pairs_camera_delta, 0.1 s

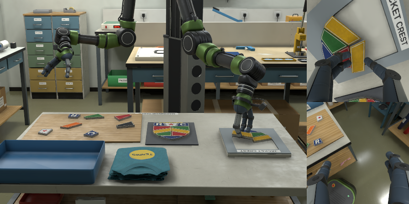R -486 -140 2098, -30 89 -35, -87 -11 48, 126, tips 0 -75 146, 12 74 147, -12 74 147. L 332 111 1566, 5 93 35, -59 31 -75, 30, tips 0 23 145, 12 -25 147, -12 -22 146. Base. Camera 1435, 0 -96 -27

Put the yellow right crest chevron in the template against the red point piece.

R: position x=+0 y=+0 z=+0 rotation rx=+0.0 ry=+0.0 rz=+0.0 | L: position x=+0 y=+3 z=+1 rotation rx=+0.6 ry=+0.4 rz=-0.2 grip=-15 thumb thumb_x=+0 thumb_y=-6 thumb_z=-2 index index_x=+0 index_y=+6 index_z=-1 middle middle_x=+0 middle_y=+4 middle_z=-1 | base forward=+0 left=+0 turn_left=+0.0
